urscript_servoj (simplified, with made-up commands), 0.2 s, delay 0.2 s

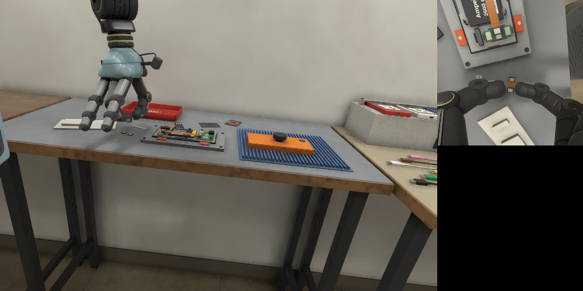R joints 62 46 55 121 119 -54 64, 552 -207 43, -10 -13 -99, -86 51 2, 12, tips 0 -19 158, 30 125 157, 0 17 160, -30 125 157. Torso joints 475. Camera -128 -285 254, 90 -21 -37, -19 -98 10
servoj([1.0774, 0.7968, 0.9631, 2.1125, 2.0815, -0.9395, 1.1101])
rq_move(235)
set_thumb([0.000, -0.019, 0.158])
set_index([0.030, 0.125, 0.157])
set_middle([0.000, 0.017, 0.160])
set_ring([-0.030, 0.125, 0.157])
set_torso([0.475])

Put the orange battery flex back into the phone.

servoj([0.9814, 0.8286, 0.9210, 2.0875, 2.0783, -0.9702, 1.2356])
